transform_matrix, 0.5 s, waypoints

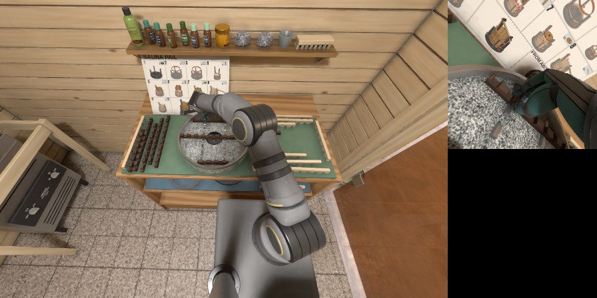R 584 274 71, -8 -5 -100, 100 0 -8, 10, tips 12 27 105, 20 49 106, 6 50 106. Base. Head 2 58. Camera 8 161 718, 53 2 -85, 3 -100 0
matrix: 0.000 0.997 -0.077 0.584 0.999 -0.004 -0.051 0.274 -0.051 -0.077 -0.996 0.071; gripper: 0.010; thumb: 0.012 0.027 0.105; index: 0.020 0.049 0.106; middle: 0.006 0.050 0.106
base: 0.000 0.000 0.000
head: 0.032 1.018

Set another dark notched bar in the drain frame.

matrix: 0.000 0.997 -0.078 0.584 0.999 -0.004 -0.052 0.274 -0.052 -0.078 -0.996 0.070; gripper: 0.021; thumb: 0.012 0.022 0.104; index: 0.019 0.057 0.105; middle: 0.006 0.055 0.105
